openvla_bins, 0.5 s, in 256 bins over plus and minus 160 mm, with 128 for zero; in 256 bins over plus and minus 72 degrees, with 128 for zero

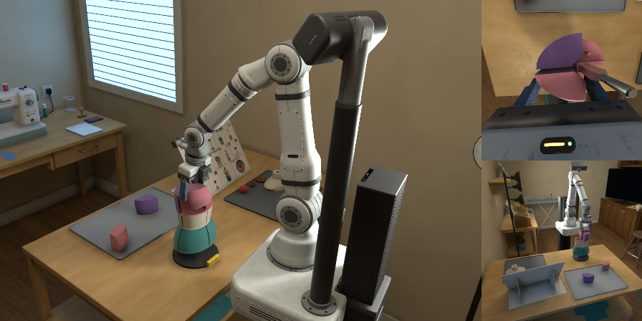R -160 100 1393, -14 82 56, 54 -40 74, 79. Base. Camera 977, 4 -91 -42

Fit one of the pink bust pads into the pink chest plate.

128 141 134 128 128 128 168 128 128 128
